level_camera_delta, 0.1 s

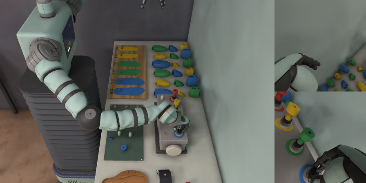R 196 890 663, 0 100 0, 94 0 33, 16, tips 14 23 105, 20 53 106, 6 51 106. L 76 526 1139, 0 100 0, -100 0 1, 81, tips 13 10 103, 18 -89 104, 3 -90 105. Base. Camera 1873, 0 70 72, 100 0 0

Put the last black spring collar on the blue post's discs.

R500500500500500500504t500498500i500503500m500503500 L500500500 B500500500
